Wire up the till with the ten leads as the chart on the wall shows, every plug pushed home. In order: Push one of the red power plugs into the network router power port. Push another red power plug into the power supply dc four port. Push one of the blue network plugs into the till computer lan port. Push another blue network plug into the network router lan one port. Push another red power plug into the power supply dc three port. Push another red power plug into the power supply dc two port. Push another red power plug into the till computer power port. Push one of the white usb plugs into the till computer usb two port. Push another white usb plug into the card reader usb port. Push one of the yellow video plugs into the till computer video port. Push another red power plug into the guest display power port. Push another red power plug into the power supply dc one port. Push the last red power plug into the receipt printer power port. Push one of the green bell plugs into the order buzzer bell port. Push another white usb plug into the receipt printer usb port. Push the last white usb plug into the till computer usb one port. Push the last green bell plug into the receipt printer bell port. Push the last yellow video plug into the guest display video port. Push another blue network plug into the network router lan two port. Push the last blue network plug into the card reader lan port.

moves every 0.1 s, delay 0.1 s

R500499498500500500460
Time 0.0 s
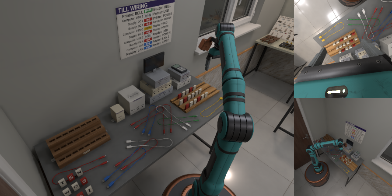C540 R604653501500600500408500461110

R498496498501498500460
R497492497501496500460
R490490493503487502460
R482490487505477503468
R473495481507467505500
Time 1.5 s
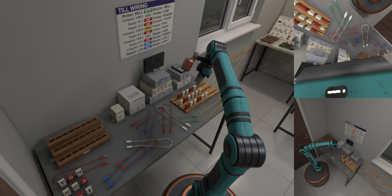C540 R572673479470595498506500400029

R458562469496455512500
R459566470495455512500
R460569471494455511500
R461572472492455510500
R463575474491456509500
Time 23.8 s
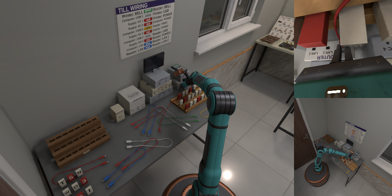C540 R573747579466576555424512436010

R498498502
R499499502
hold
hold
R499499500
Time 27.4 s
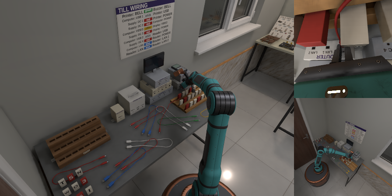C540 R573747580467576556425515436010

hold
R495499503
R495499503500499500500
hold
R495499503
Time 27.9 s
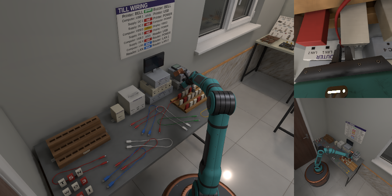C540 R573747580467577555425515435010

R495499503500500500500
hold
R496500502499500499500
hold
R496500502499500499500
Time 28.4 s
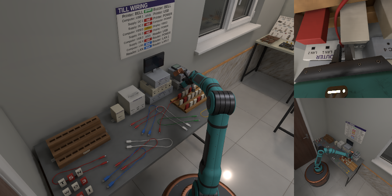C540 R573747580468578554425514435010

R496500501
R497500501
R497500500
hold
hold
hold
R497500500
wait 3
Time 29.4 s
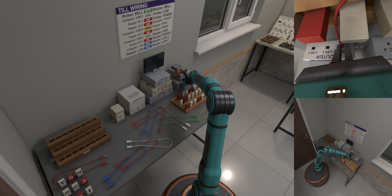C540 R573747580470579553425515436010

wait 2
R497500499
R497499500
R498499500
R498500501
hold
R498501500
hold
R497501500
hold
R496501499
hold
R496500499
hold
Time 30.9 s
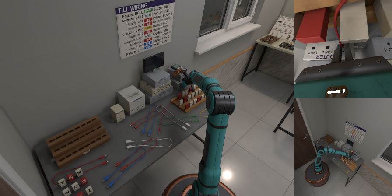C540 R573747580470579554425515436010

R496499499
R497499500
R497498500
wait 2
R498498501
R499498501
hold
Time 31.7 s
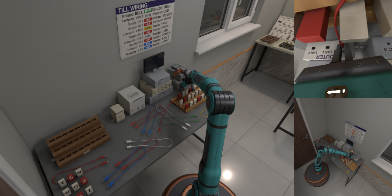C540 R573747580470579553425514436010

hold
R499499502
R499500502
hold
R499501501
hold
